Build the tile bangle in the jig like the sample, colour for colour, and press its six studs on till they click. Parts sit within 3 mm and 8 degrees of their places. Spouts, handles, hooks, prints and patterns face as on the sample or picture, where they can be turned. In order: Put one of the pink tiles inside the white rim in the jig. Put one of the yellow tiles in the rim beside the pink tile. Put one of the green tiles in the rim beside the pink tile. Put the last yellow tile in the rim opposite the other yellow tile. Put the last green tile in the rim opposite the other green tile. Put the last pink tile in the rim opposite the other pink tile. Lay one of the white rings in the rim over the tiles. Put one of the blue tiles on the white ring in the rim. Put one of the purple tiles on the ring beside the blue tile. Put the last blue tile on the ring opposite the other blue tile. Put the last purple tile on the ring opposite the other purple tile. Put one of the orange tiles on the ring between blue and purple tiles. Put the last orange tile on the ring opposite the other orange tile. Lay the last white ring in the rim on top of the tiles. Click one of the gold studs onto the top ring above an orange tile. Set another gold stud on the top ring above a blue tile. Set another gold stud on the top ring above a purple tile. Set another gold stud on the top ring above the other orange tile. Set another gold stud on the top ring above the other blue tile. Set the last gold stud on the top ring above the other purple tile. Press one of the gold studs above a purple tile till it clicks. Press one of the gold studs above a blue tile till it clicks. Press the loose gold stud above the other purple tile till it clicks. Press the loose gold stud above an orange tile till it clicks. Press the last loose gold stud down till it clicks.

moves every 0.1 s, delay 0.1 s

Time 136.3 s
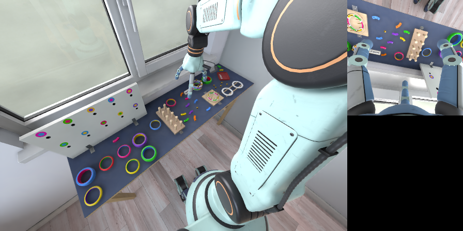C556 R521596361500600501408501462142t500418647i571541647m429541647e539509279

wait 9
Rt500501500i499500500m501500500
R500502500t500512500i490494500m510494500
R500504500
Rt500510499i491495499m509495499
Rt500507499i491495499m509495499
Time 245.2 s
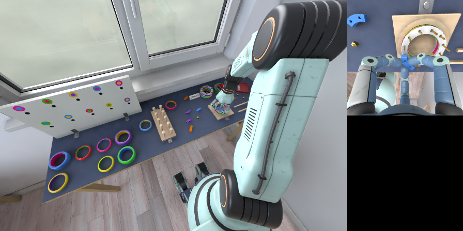C556 R574647358502599489599496485014t500485632i515507633m489506631e553524306

R500505500
R500506500
R500506500
R500504500i490493492
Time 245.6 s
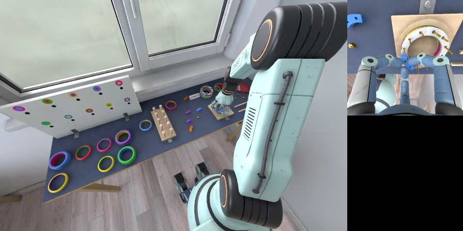C556 R574650358502599489599496485014t500485632i515507633m489506631e554525307

hold
hold
Rt500502499i492495495m502502500
R500499500t500501500i497498499m501501500
Rt500499500i501500500m499501500
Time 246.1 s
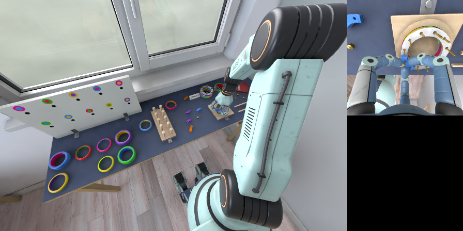C556 R574650358502599489599496485014t500485632i515507633m488506632e554526308

R500498500t500497500i503501500m497502500
R500493500t500495500i505503500m496503500
R499487500500501500500i504502500m496502500
R495480501500503500500t500497500i502502500m496502500
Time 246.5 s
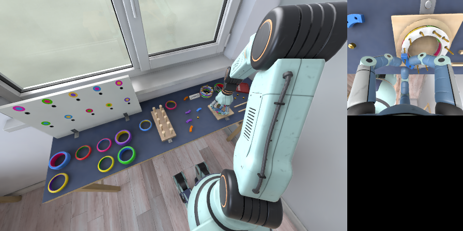C556 R574649358502599489599496485019t500483632i517508633m486508632e554525307

R489476501500505500500i500501499
R477479501501511499500m498502501
R467484501502516499500m499501501
R459490502503520499500t500499501
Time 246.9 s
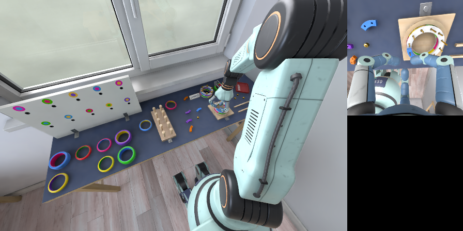C556 R569640359502599490597496476025t500480632i519510632m482510632e550521301

R455495502503522499500
R452498502503523499500
R452501502503523500500
R455506502503522500500
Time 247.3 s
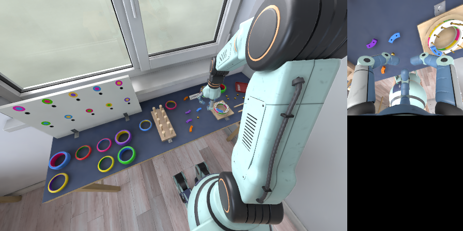C556 R549637360502600494584496446026t500479633i519510632m482510633e544518297

R459510502503521500500
R466516502503517501500
R473521501502514501500
R482525501501509501500
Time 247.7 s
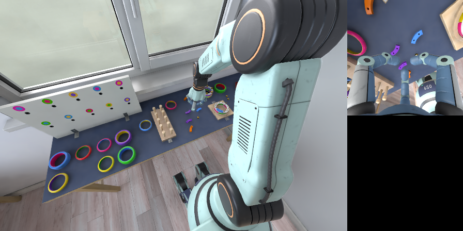C556 R531641361501600499564499424026t500479633i519510632m482510633e538520299

R489525501501505501500
R495520500501503500500
R498513499
R500506500
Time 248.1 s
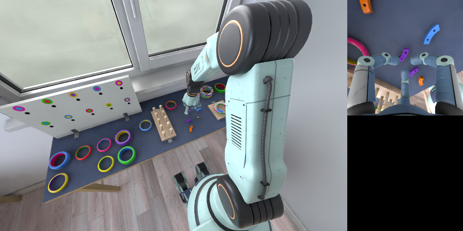C556 R526651362500600500556500417026t500479633i519510632m482510633e535524304

hold
hold
R500500500
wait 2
R501504500
